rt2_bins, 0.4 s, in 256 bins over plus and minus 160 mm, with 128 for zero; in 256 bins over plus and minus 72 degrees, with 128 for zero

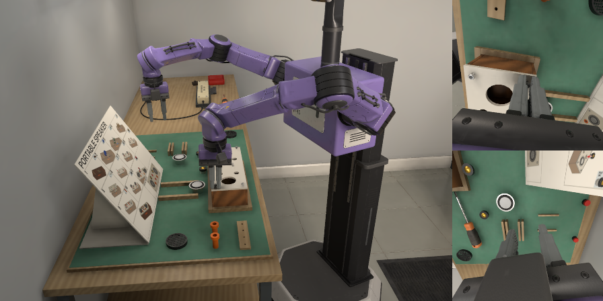R 599 -258 203, 0 0 -100, 99 -17 0, 36. L 525 114 106, 4 -3 -100, 94 -34 4, 8. Base. Camera 871 1084 732, -33 -83 -45, -92 39 -4

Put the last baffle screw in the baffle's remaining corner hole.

0 128 128 128 128 128 128 156 128 128 130 128 128 128 239 128 128 128
